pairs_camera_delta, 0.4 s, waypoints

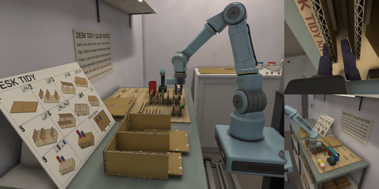R 216 -9 1153, 3 96 27, -99 -1 15, 15. Base. Camera 1205, -3 -96 -26

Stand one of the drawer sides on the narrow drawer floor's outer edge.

position x=-1 y=+0 z=+0 rotation rx=+0.0 ry=+0.0 rz=+0.1 grip=-15 | base forward=+0 left=+0 turn_left=+0.0
